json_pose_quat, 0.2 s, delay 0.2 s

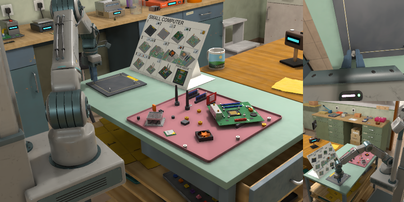R 382 519 34, 0 0 -100, 2 -100 0, 11. Base. Camera -265 -983 626, 49 77 -41, 83 -56 -6
{"arm": {"position": [0.382, 0.519, 0.034], "rotation": [0.000, 1.000, 0.011, 0.002], "gripper": 0.011}, "base": [0.000, 0.000, 0.000]}

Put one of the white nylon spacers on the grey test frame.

{"arm": {"position": [0.382, 0.519, 0.025], "gripper": 0.000}}
